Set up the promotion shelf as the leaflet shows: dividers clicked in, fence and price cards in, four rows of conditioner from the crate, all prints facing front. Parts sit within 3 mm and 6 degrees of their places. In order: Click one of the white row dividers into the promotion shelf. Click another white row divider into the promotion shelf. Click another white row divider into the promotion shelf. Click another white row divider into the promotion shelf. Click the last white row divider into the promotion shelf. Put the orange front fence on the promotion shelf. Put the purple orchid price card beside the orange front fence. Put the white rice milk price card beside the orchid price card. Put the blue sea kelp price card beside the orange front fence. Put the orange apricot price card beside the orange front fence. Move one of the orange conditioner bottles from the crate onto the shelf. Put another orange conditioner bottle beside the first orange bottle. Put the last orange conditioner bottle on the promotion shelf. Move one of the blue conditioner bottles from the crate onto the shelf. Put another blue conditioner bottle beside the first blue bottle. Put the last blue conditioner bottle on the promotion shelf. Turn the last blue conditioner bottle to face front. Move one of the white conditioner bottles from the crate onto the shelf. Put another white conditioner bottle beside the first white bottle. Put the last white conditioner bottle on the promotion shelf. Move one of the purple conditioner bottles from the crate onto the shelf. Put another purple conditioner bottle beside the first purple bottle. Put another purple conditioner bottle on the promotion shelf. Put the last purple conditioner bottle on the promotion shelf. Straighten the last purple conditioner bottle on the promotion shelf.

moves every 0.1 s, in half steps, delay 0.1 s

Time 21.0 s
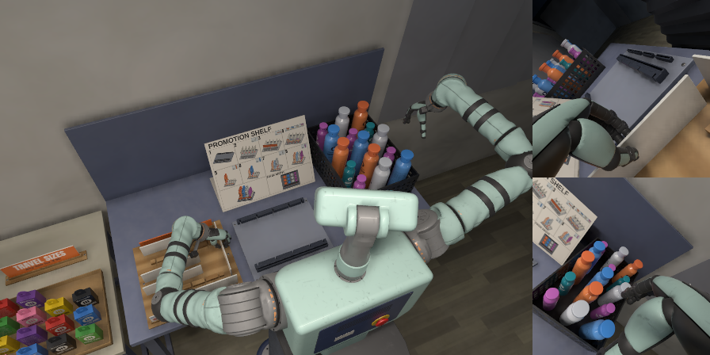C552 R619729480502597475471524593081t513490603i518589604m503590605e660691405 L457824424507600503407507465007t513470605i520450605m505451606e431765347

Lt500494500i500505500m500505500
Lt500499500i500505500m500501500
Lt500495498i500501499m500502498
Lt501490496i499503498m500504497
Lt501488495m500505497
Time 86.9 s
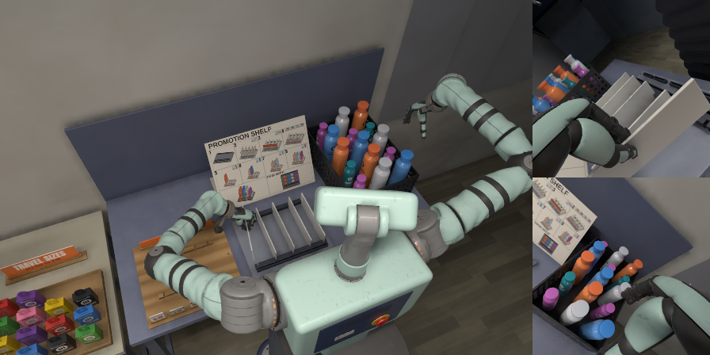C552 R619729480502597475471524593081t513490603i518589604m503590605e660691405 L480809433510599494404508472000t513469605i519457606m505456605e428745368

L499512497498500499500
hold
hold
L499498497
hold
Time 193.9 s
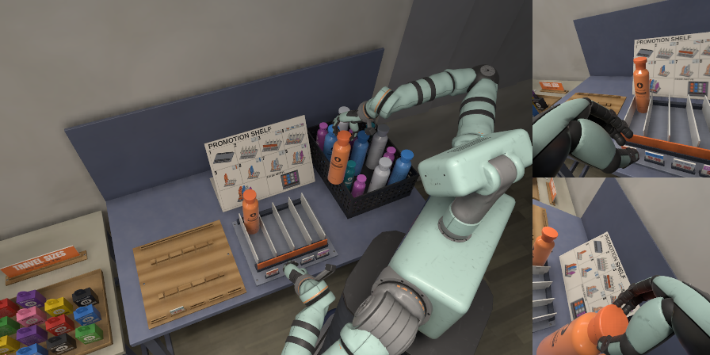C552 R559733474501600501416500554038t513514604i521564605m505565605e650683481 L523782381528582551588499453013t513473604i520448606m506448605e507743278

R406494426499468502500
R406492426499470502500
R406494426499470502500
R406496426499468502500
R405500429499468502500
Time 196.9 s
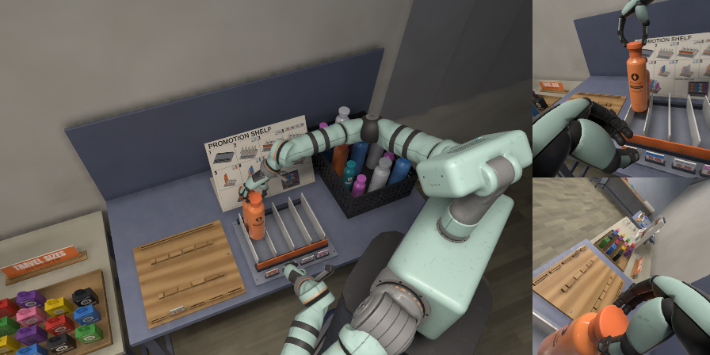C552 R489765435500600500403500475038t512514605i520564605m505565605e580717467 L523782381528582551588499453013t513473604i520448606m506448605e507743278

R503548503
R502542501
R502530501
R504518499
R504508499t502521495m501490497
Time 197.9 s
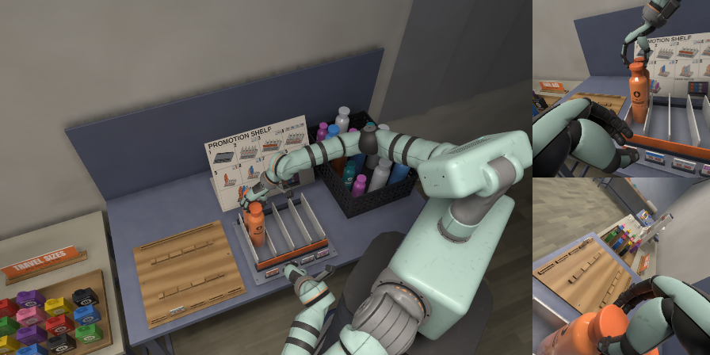C552 R488779436500600500404500474038t512514605i520564605m506565605e580726463 L523782381528582551588499453013t513473604i520448606m506448605e507743278

R502502501t501511498i499494499m500495499
Rt500500501i500499500m500499500
Rt500499500i500501500m500501500
Rt500499500i500502500m500502500
Rt500499499i500503500m500503500
Rt500498500i500503500m500503500
Rt500493500i500508500m500507500
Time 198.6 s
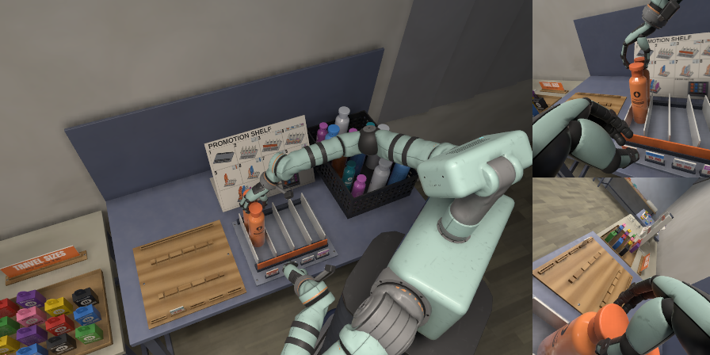C552 R488780436500600500404500474043t512510605i520566605m506567605e580726463 L523782381528582551588499453013t513473604i520448606m506448605e507743278

Rt500494500i500506500m500505500
Rt500497500
hold
R504490501
R504480501m499500500
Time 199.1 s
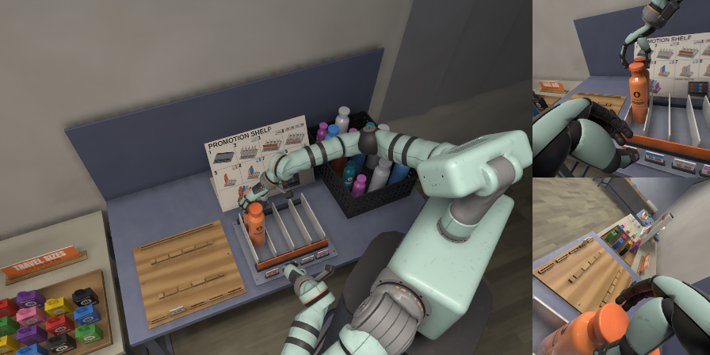C552 R488780436500600500404500474055t512505605i520572605m506572605e580726463 L523782381528582551588499453013t513473604i520448606m506448605e507743278

R506468502
R509458505
R520464515
R535478528500498500500
R552490546
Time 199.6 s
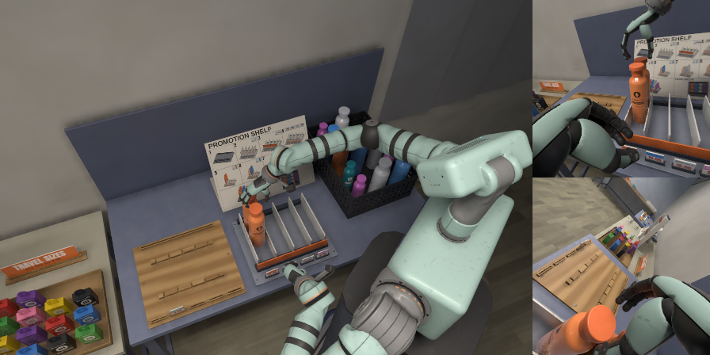C552 R490772438500600500403500474054t512505605i520572605m505572605e582722467 L523782381528582551588499453013t513473604i520448606m506448605e507743278

R570496563500498500500
R582496573498496499500
R587498581498494499500
R591498582500494500500
R592498580500494500500
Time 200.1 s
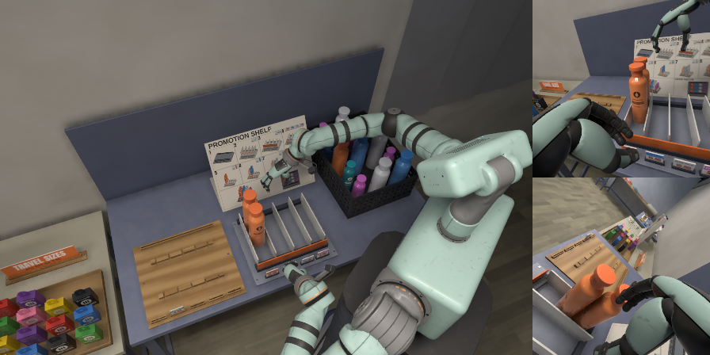C552 R509771455499600500404500471054t512505605i520572605m505572605e602721479 L523782381528582551588499453013t513473604i520448606m506448605e507743278

R591498582501494498500
R589498581499494497500
R589498581498494499500
R591498582500494500500
R591498582501494498500
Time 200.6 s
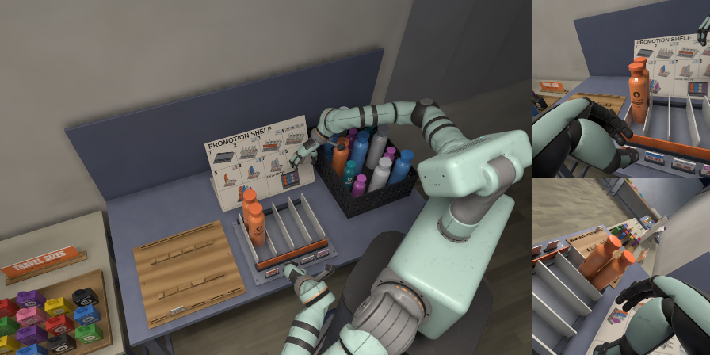C552 R534771478499600500406499465054t512505605i520572605m505572605e627717484 L523782381528582551588499453013t513473604i520448606m506448605e507743278

R589498581501494498500
R589498581500494500500
R590498580500496500500
R582498573501496498500
R572498563501494498500
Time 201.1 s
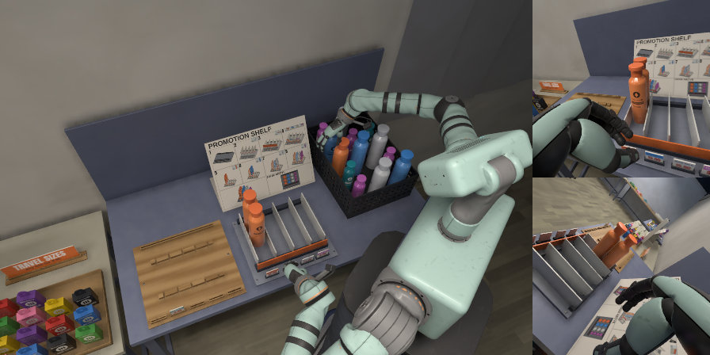C552 R559771502499600500408499460054t512505605i520572605m505572605e644713483 L523782381528582551588499453013t513473604i520448606m506448605e507743278

R557496550501494498500
R541496536500494500500e502492501
R525498521e497494503
R511496506501496498500
R503498499
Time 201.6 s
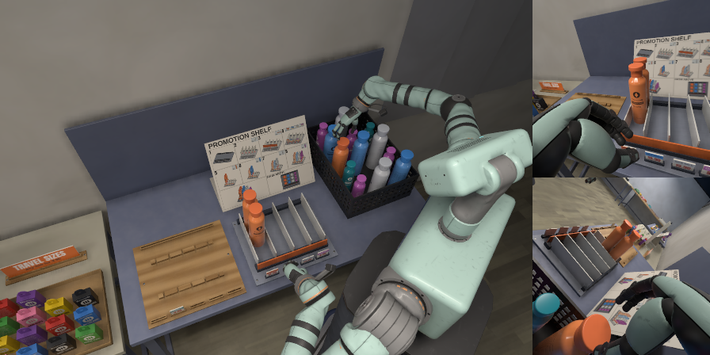C552 R573771515499600500410499455054t512505605i520572605m505572605e647712482 L523782382528582551588499453013t513473604i520448606m506448605e507743278

hold
hold
R501496496
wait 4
R499496496
hold
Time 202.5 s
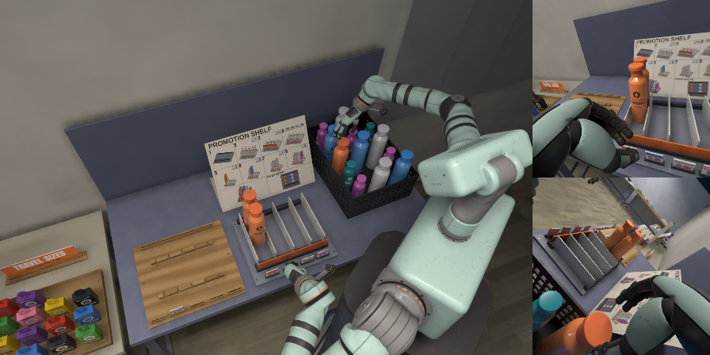C552 R573772515500600500411500454054t512505605i520572605m505572605e647712482 L523782381528582551588499453013t513473604i520448606m506448605e507743278

R499496496
hold
hold
R501494496500510500500
R501494496500522500500
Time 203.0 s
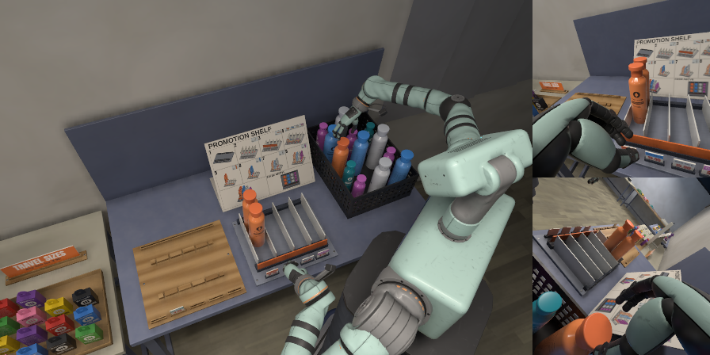C552 R573772515500600500411500455054t512505605i520572605m505572605e647712483 L523782381528582551588499453013t513473604i520448606m506448605e507743278

R503496497500540500500
R503498499502558501500
R503498499502568501500
R501496496500572500500
R501496496500572500500
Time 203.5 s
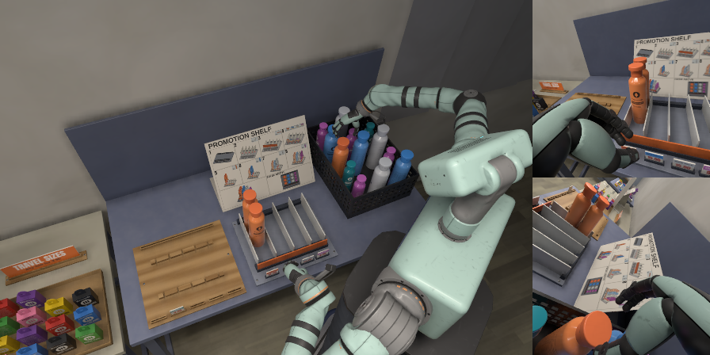C552 R573772515501600500400501504054t512505605i520572605m505572605e655706481 L523782381528582551588499453013t513473604i520448606m506448605e507743278

R499496496499572502500
R499496496499570502500
R499496497502572501500
R500496500502574501500
R500494500502572501500
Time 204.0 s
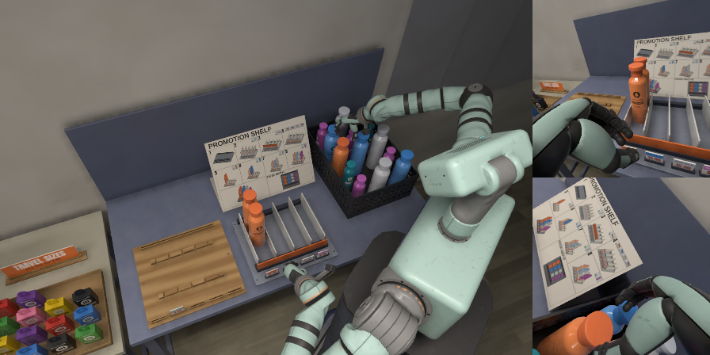C552 R573772514500600499425501567054t512505605i520572605m505572605e657699480 L523782381528582551588499453013t513473604i520448606m506448605e507743278

R500494500502572501500
R500496500503574499500
R501496498501574498500
R501496498501572498500
R501498498501572498500
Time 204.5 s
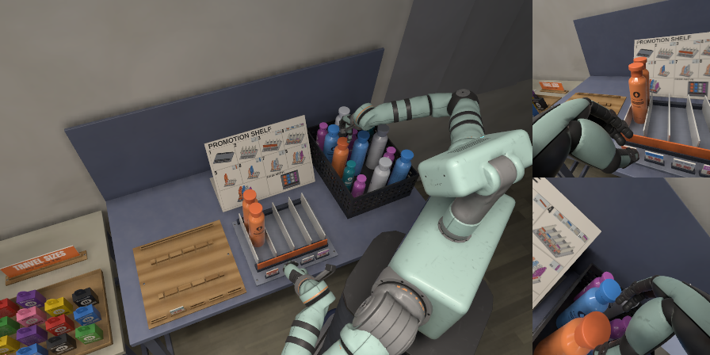C552 R573771515499600500486500599054t512505605i520572605m505572605e650706482 L523782381528582551588499453013t513473604i520448606m506448605e507743278

R501498498501572498500e440520510
R501498498501570498500
R501496498499562497500
R501500498499544497500
R501506496501526498500
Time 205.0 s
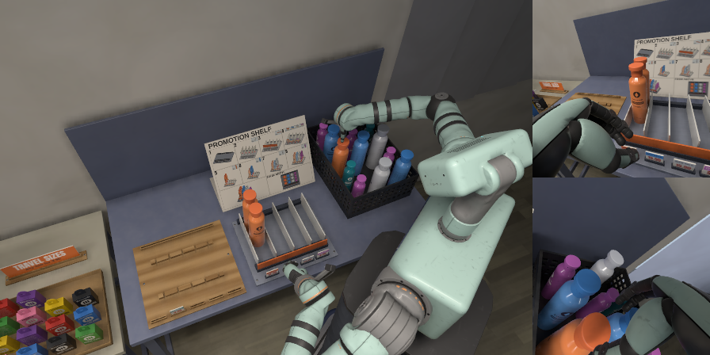C552 R573772515499600500547500588054t512505605i520572605m505572605e636711485 L523782381528582551588499453013t513473604i520448606m506448605e507743278

R501520496
R503532499
R503534499
R501530498500500500500
R501516498
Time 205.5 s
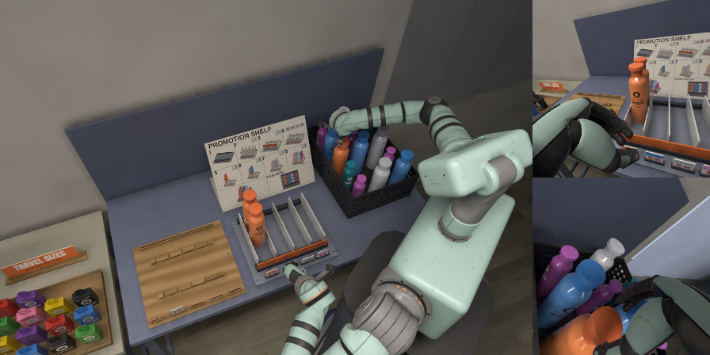C552 R573779515500600500553500584054t512505605i520573605m505572605e632715484 L523782381528582551588499453013t513473604i520448606m506448605e507743278

R501504496
hold
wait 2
Rt500504500i500495500m500495500
hold
Rt500504500i500495500m500495500
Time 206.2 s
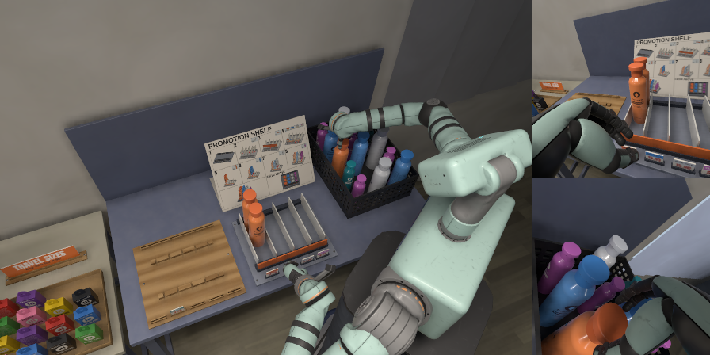C552 R573781515500600500554500584053t512506605i520572605m505572605e631717484 L523782381528582551588499453013t513473604i520448606m506448605e507743278

Rt500504500i500495500m500495500
Rt500504500i500495500m500495500
Rt500504500i500495500m500495500
Rt501500500i499500500m500495500
Rt501507499i499497499m500498499
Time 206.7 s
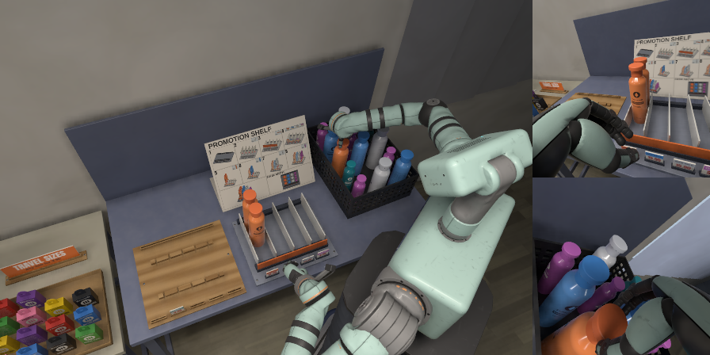C552 R573781515500600500554500584041t512510605i520565605m505564605e631717484 L523782381528582551588499453013t513473604i520448606m506448605e507743278

Rt501515498i499493499m500495499
Rt501522495i499490498m500492497
R501490498500498500500t501520496
R501478498500492500500t501521496i499488498m500489497
R501454498500482500500i499487498
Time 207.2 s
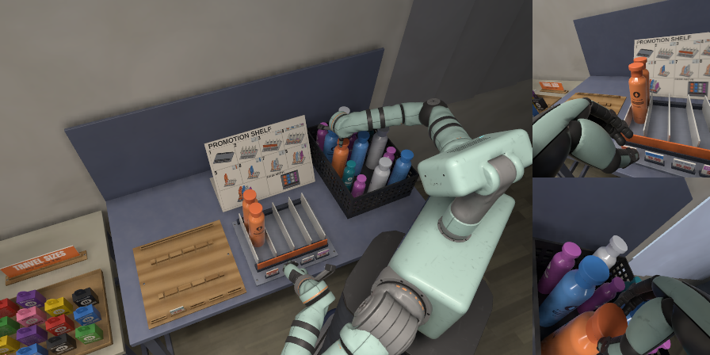C552 R573780515500600500552500585038t513513604i520565605m505564605e632717484 L523782381528582551588499453013t513473604i520448606m506448605e507743278

R501426498500468500500
R501400496500454500500i499488498
R503382497500444500500
R499382496500436500500
R497390491500432500500
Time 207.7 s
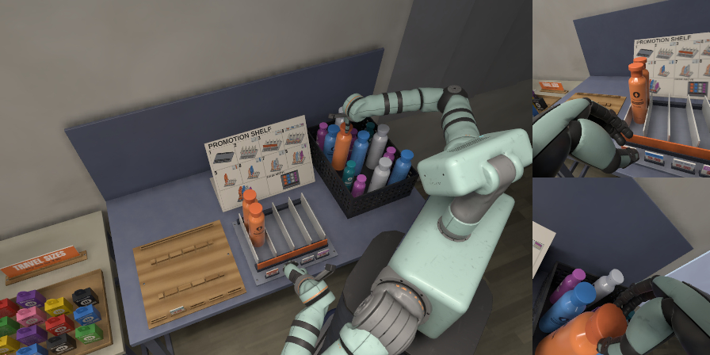C552 R573757515500600500514500599038t512513604i521563605m505562605e642704484 L523782381528582551588499453013t513473604i520448606m506448605e507743278

R490406480500432500500
R479432466500430500500
R468458450499430502500
R457478431497432501500
R447488416498432499500
